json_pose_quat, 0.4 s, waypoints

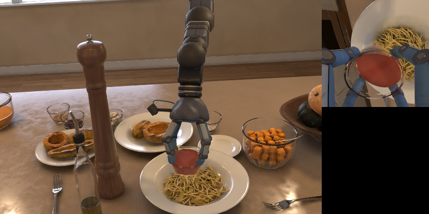R 593 -312 126, 39 -21 -90, -23 92 -31, 73, tips 0 -47 146, 46 0 146, 0 42 146, -43 0 146. Base. Camera 1292 -578 650, -86 25 -45, 30 95 -5
{"arm": {"position": [0.593, -0.312, 0.126], "rotation": [0.180, -0.146, 0.964, -0.134], "gripper": 0.073, "thumb": [0.000, -0.047, 0.146], "index": [0.046, 0.000, 0.146], "middle": [0.000, 0.042, 0.146], "ring": [-0.043, 0.000, 0.146]}, "base": [0.000, 0.000, 0.000]}

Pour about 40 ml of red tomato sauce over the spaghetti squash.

{"arm": {"position": [0.622, -0.314, 0.125], "rotation": [0.272, -0.149, 0.930, -0.197], "gripper": 0.058, "thumb": [0.000, -0.029, 0.143], "index": [0.020, 0.000, 0.139], "middle": [0.000, 0.017, 0.138], "ring": [-0.017, 0.000, 0.138]}}
